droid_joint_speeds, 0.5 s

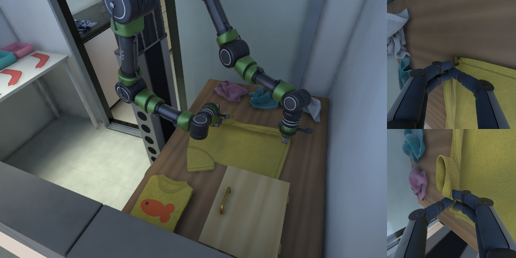R joints 5 -24 110 81 -102 76, 283 -40 79, 0 68 -74, 19 -72 -66, 0, tips 0 -5 142, 12 7 144, -12 7 144. L joints -27 32 55 7 -84 117, 589 17 44, 0 53 -85, 0 -85 -53, 0, tips 0 3 140, 12 -7 144, -12 -6 144. Torso joints 674. Base. Camera 632 -799 813, -39 61 -69, 87 48 -7

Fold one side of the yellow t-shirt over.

[0.27, 0.07, -0.24, 0.00, -0.25, -0.20, 1.00, 0.000, 0.000, 0.000, 0.000, 0.000, 0.000, 0.000, 0.000, 0.000, -0.11, 0.19, -0.40, -0.20, 0.11, 0.12, 1.00, 0.000, 0.000, 0.000, 0.000, 0.000, 0.000, 0.000, 0.000, 0.000, 0.000, 0.000, 0.000, 0.000]
